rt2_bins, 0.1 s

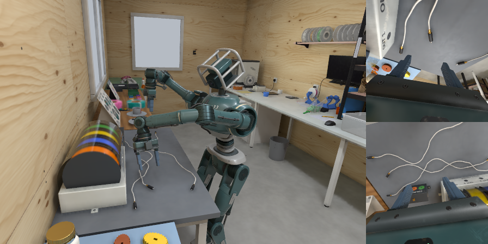R 409 -213 305, 4 -1 -100, 21 98 0, 75. L 567 162 128, -1 39 -92, -100 0 1, 75. Base. Camera 916 1056 664, -48 -82 -31, -87 50 3

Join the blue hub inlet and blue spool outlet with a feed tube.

0 134 111 122 127 124 112 163 128 128 126 128 127 128 161 128 128 128
